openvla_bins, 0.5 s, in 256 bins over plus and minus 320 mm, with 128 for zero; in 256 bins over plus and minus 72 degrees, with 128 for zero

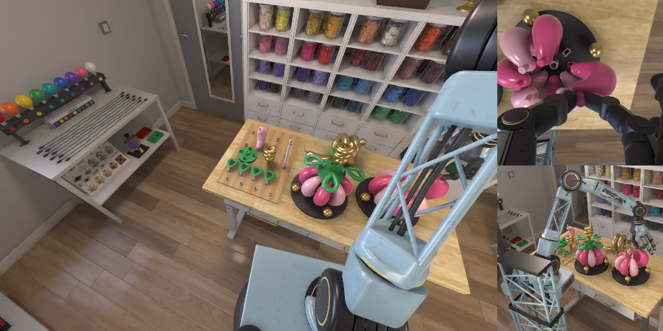R 730 35 712, 7 63 78, 92 26 -30, 5, tips 0 -15 175, 30 95 177, 0 14 177, -30 106 172. Base. Camera 848, 0 -61 -79

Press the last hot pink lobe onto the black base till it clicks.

122 136 138 128 129 129 0 128 128 128 128 128 128 128 128 128 128 128 128 128 128 128
